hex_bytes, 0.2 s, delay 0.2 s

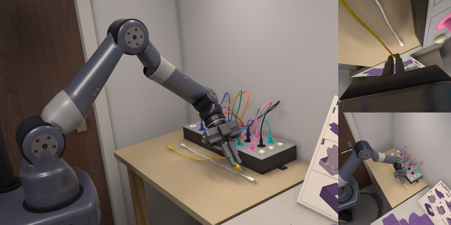R 148 491 997, 30 74 -60, 93 -9 35, 8. Base. Camera 554, -3 30 95, 99 11 0

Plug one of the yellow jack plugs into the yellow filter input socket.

8F782F6B7847A2C99DFF7800800800
